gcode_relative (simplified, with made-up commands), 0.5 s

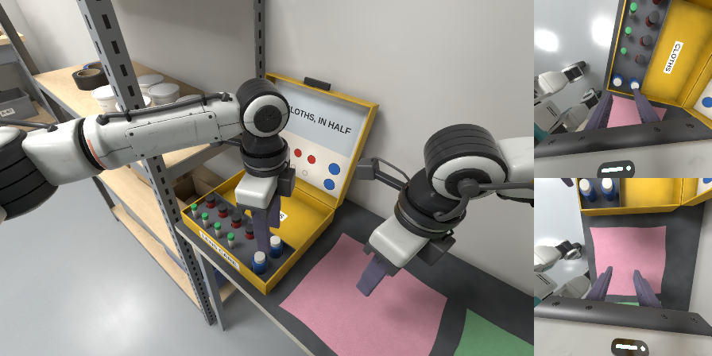R 385 -171 132, 5 4 -100, 64 -76 0, 49. L 459 16 141, -2 -4 -100, 96 -27 -1, 49. Base. Head 3 41. Camera 154 4 551, 75 4 -66, 5 -100 0

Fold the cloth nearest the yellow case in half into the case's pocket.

T1 G91 G1 X-13.7 Y-46.5 Z5.3 A-2.1 B2.3 C15.3 S48.9
T2 G91 G1 X13.5 Y-55.0 Z-4.7 A2.4 B-0.5 C-12.9 S48.9
